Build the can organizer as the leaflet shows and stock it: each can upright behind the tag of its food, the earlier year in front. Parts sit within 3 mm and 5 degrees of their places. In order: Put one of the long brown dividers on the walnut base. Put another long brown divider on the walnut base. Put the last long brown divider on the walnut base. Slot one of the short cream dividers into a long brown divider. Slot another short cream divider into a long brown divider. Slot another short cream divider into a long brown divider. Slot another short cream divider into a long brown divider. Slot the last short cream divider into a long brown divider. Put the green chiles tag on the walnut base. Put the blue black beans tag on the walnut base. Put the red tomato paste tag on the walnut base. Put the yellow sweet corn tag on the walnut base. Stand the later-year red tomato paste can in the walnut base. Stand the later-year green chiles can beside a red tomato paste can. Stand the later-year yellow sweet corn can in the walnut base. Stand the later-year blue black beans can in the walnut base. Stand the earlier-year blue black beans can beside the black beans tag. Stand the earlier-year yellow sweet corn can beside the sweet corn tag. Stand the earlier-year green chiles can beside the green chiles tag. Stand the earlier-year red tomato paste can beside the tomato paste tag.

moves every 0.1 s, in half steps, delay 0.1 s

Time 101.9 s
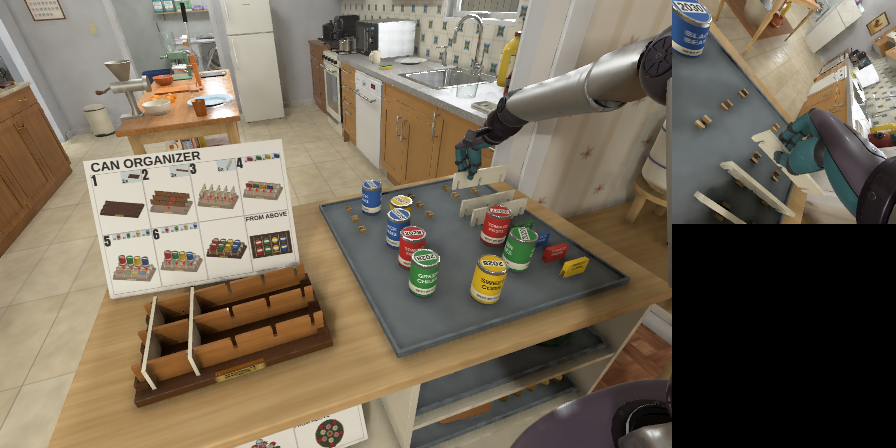C534 R586608453515599508457500590001t516538624i522555626m504553625r488550622l473551609e597522344

R490476489
R475456477
R449436456500498500500
R426432436500492500500
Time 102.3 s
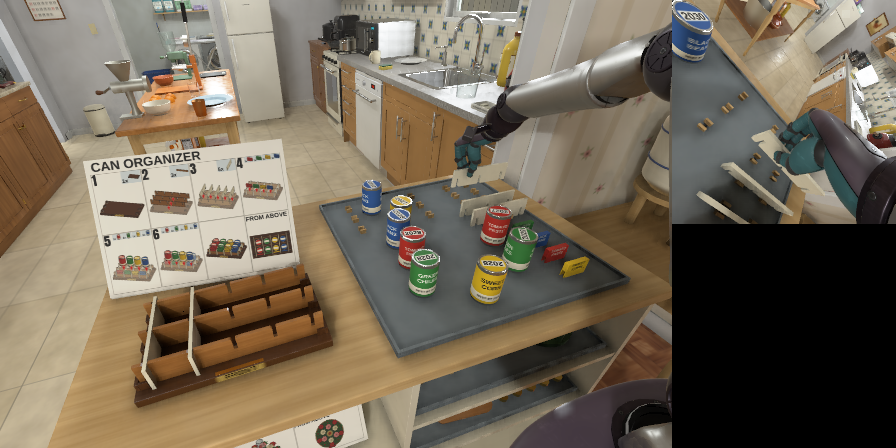C534 R583603451515599508457499590001t516538624i522555626m504553625r488550622l473551609e596519341

R402442417499480498500
R385458402499466498500
R373474391499456498500
R367486387500450500500
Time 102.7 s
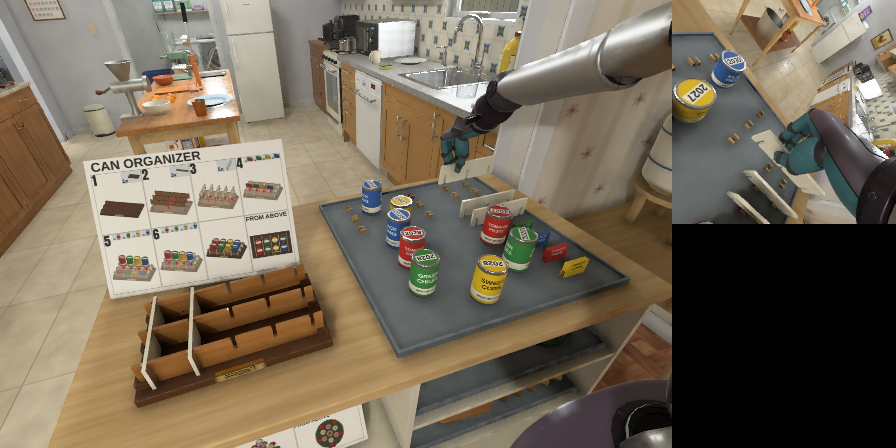C534 R567596438515598510445500583001t516538624i522555626m504553625r488550622l473551609e592511331

R366494385500448500500
R366496385500446500500
R366498383500446500500
R366498383500446500500t500512496i499492497m500498499r500497498
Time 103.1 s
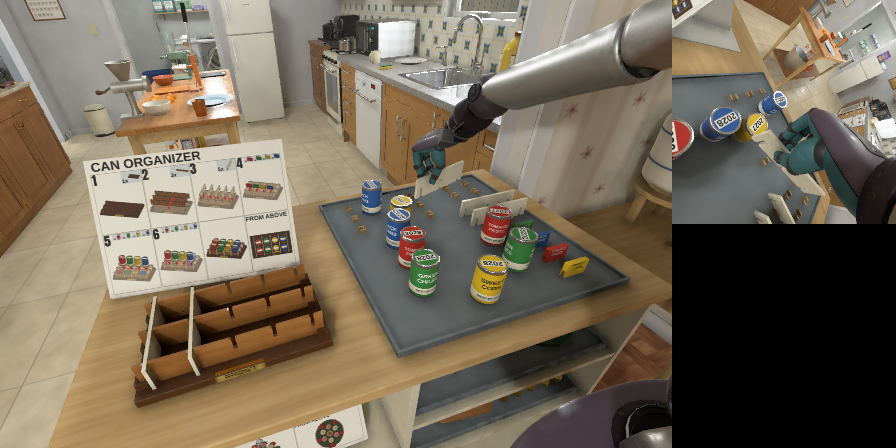C534 R546595421512598514424500565001t516538624i522555626m504553625r488550622l473551609e593506323

R366498383500446500500
R366498385500446500500
R366498385500446500500
R366500385500446500500
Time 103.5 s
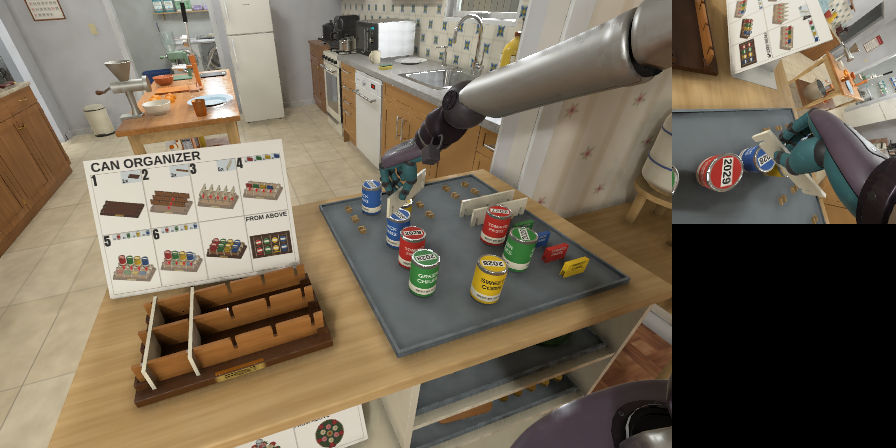C534 R525595403508598517409500541001t516538624i521555626m504553625r487549621l473551609e592505320

R366498385500446500500
R366498385500446500500
R366498385500446500500
R366498385500446500500
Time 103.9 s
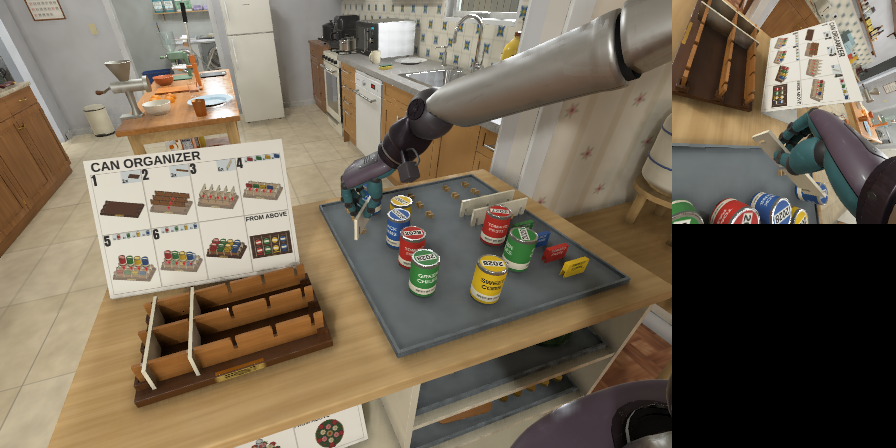C534 R504595386503598519401501513001t516538624i521555626m504553625r487549621l473551609e588505321

R367500387500446500500
R367498387500446500500
R366498385500446500500
R367498387500448500500
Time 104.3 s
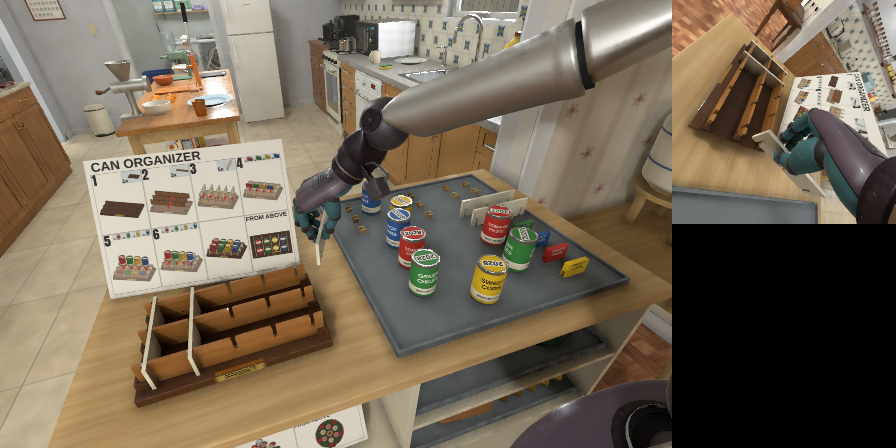C534 R483595369498598519401501485001t516538624i521555626m504553625r487549621l473551609e581508326

R369500386500448500500
R373504391500450500500e413538529
R383512398500460500500
R395522409500470500500
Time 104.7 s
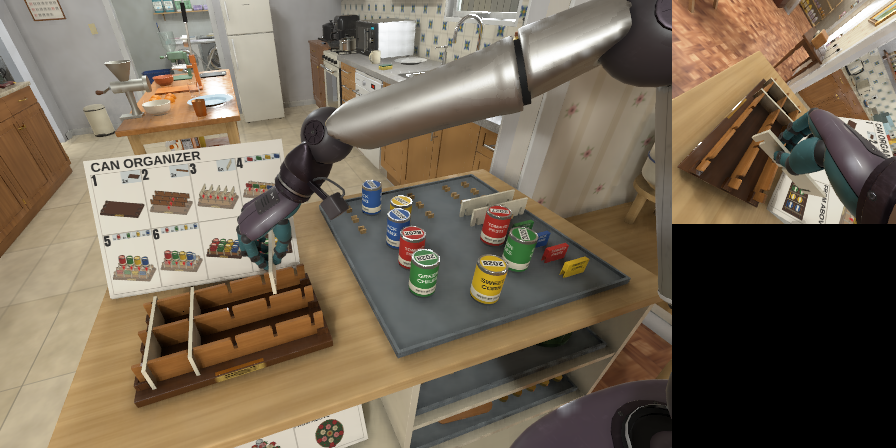C534 R463596353494598518409502460001t516538624i521555626m504553625r487549621l473551609e569514331

R416536425
R436546441
R457550460501496502500
R475544475
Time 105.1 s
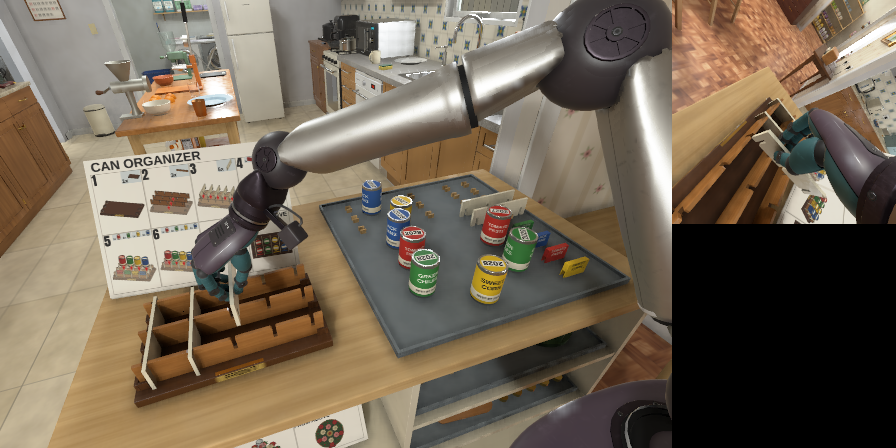C534 R451602343493598518412502453001t516538624i521555626m504553625r487549621l473551609e558518332

R487530485t499512496i499491497m500499500
hold
hold
hold
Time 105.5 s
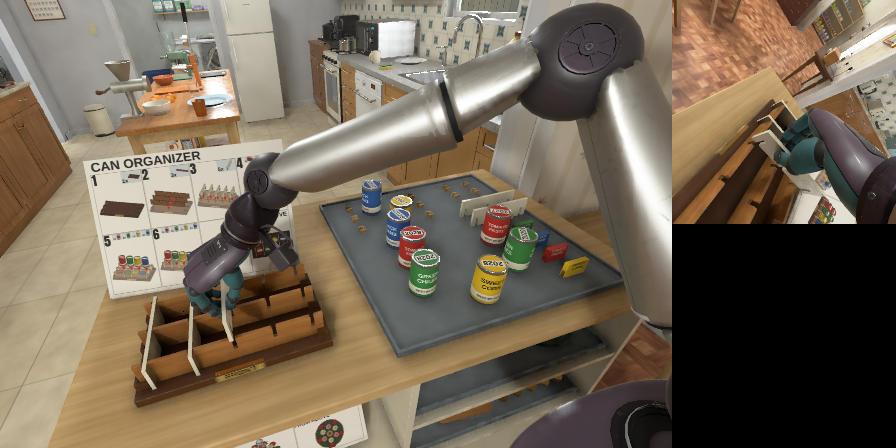C534 R449606341492598518412502453002t516538624i521555626m504553626r487550621l473551609e556520332

hold
R504498499
hold
R504500499
R502500499497500499500
R502502499497498499500
R502502499495498497500
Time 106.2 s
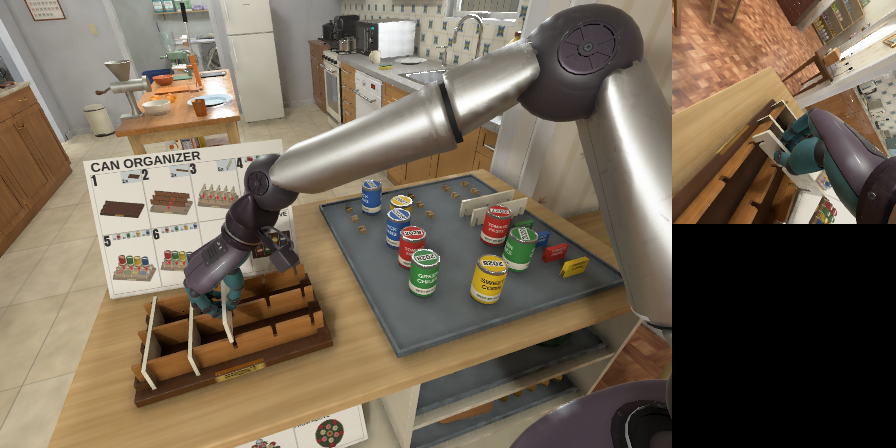C534 R449607341493598517412502452002t516538624i521555626m504553626r487550621l473551609e556520333

R502506499
R504512499
R504520499
R504526499
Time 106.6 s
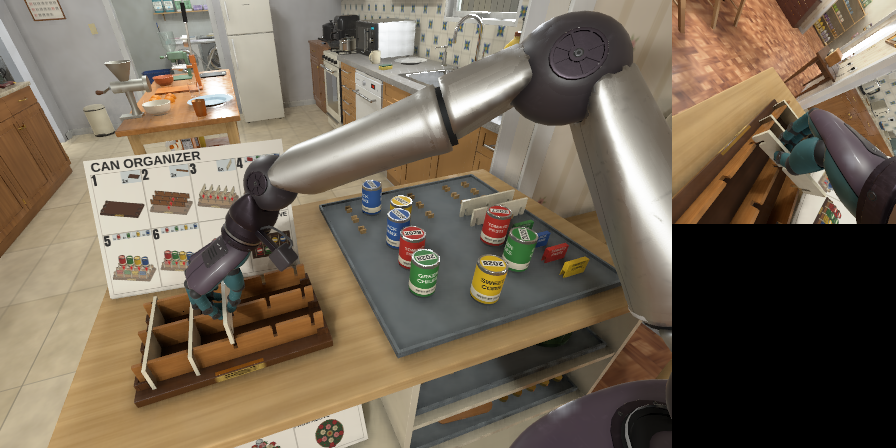C534 R449609341493599515412502452002t516538624i521555626m504553626r487550621l473551609e555522334

R504528499
R502526499
R502518499
hold
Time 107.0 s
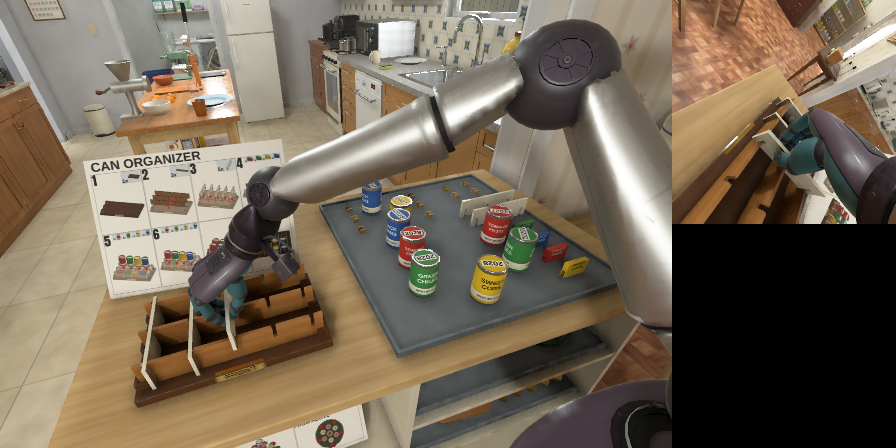C534 R449613341493599515412502452002t516538624i521555626m504553626r487550621l473551609e554523335

R504504499
hold
hold
hold
hold
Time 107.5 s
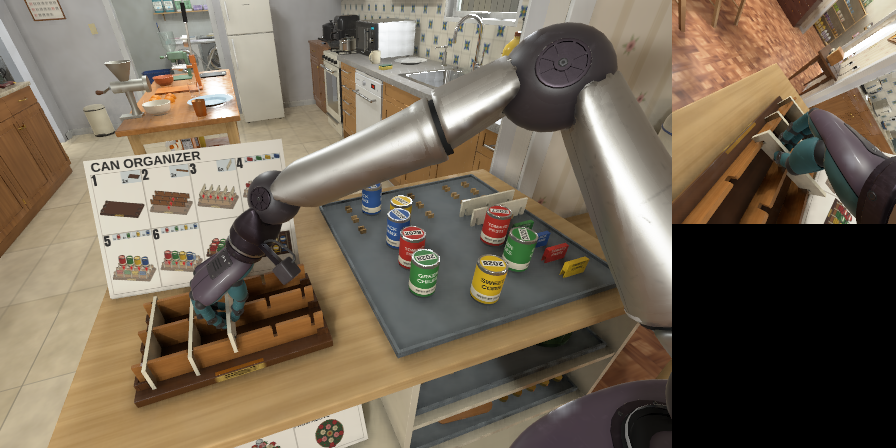C534 R449614341493599515412502452002t516538624i521555626m504553626r487550621l473551609e554523336

hold
hold
R504498499
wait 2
R504500499
R504502499
R503506497
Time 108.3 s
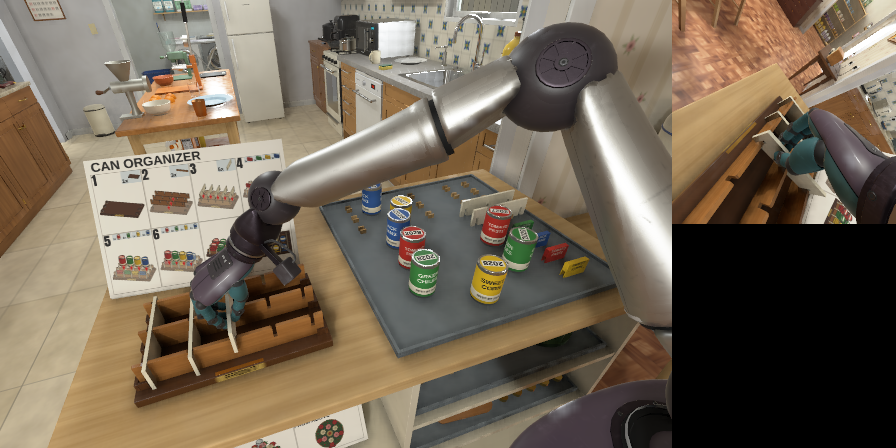C534 R449614341493599515412502452002t516538624i521555626m504553626r487550621l473551609e554523336

R503508495
R501506496
R499504498
R499502503
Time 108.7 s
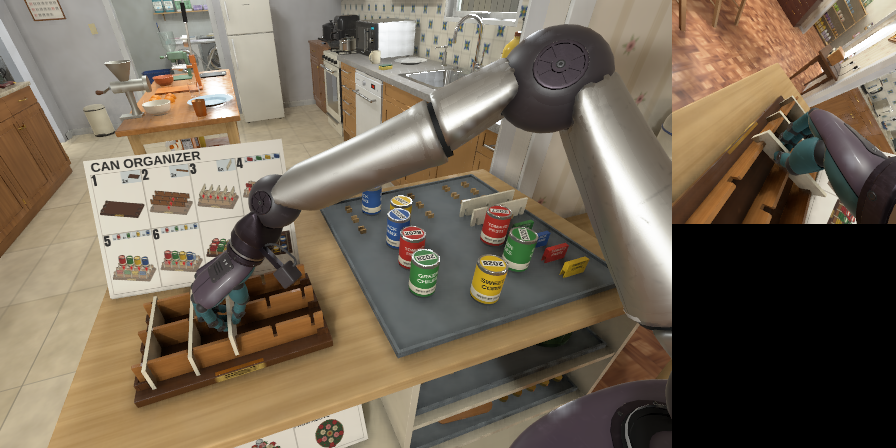C534 R449615341493599515412502452002t516538624i521555626m504553626r487550621l473551609e554524336

R502502506
R505502503
R506504500
R506506498
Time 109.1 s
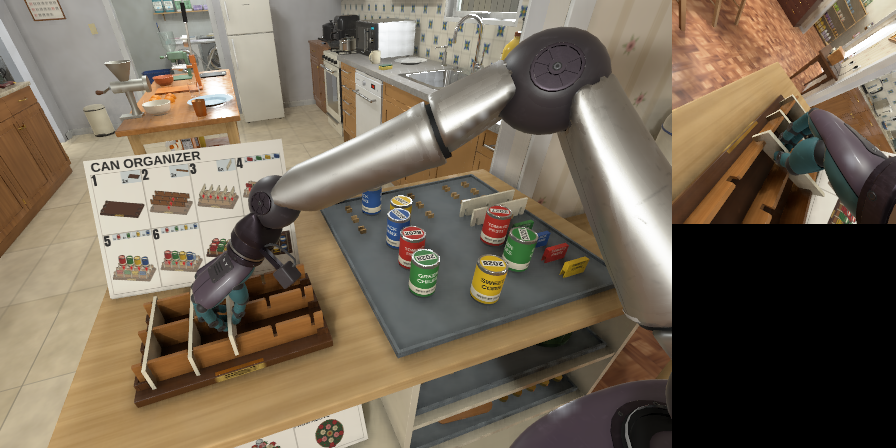C534 R449616341493599515412502452002t516538624i521555626m504553626r487550621l473551609e554524336

R503510497
R503516497
R502520499
R502522499
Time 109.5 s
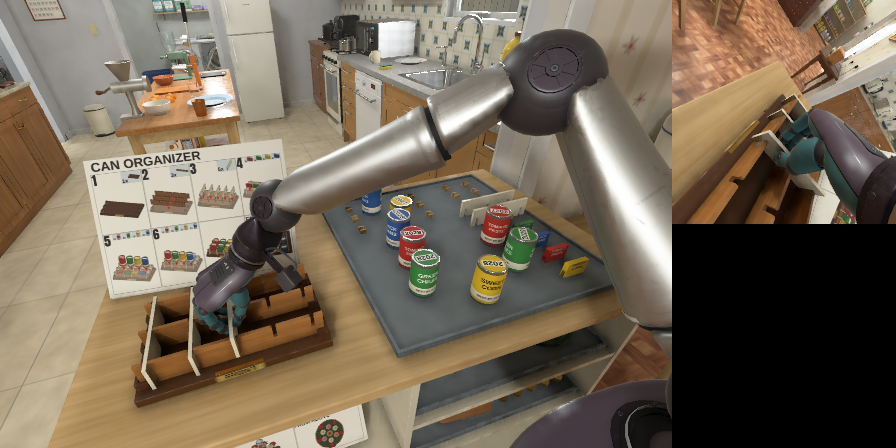C534 R449618341493599515412502452002t516538624i521555626m504553626r487550621l473551609e553525337

R502522499
hold
hold
hold
